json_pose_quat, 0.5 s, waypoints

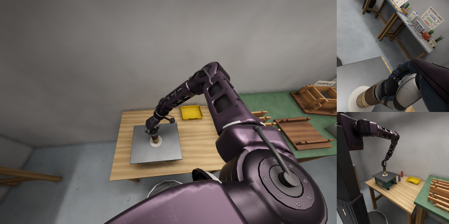R 442 -85 317, 0 0 -100, -9 100 0, 34, tips 11 16 104, 19 62 106, 4 63 106, -10 55 102, -23 57 92. Base. Head -25 53. Camera 118 -34 932, 54 -25 -80, -42 -91 0
{"arm": {"position": [0.442, -0.085, 0.317], "rotation": [0.001, 0.046, -0.999, -0.001], "gripper": 0.034, "thumb": [0.011, 0.016, 0.104], "index": [0.019, 0.062, 0.106], "middle": [0.004, 0.063, 0.106], "ring": [-0.010, 0.055, 0.102], "little": [-0.023, 0.057, 0.092]}, "base": [0.000, 0.000, 0.000], "head": [-0.434, 0.929]}

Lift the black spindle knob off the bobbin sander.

{"arm": {"position": [0.432, -0.088, 0.331], "rotation": [0.001, -0.343, -0.939, -0.002], "gripper": 0.019, "thumb": [0.015, 0.040, 0.097], "index": [0.017, 0.048, 0.102], "middle": [0.004, 0.052, 0.103], "ring": [-0.010, 0.054, 0.102], "little": [-0.023, 0.056, 0.092]}, "head": [-0.433, 0.929]}
